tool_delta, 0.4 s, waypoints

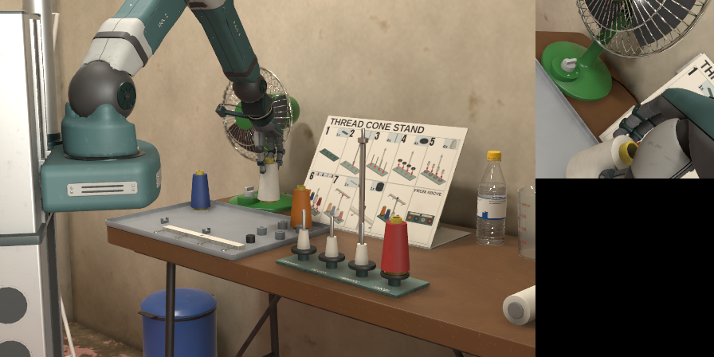R 0 332 1907, 0 100 1, 49 -1 87, 35, tips 15 20 124, 24 70 125, 6 71 125. Base. Camera 1233, 0 19 98, 100 0 0

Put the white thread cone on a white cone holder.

R434429476501499513485t500513497i500495500m500492498 B500500500
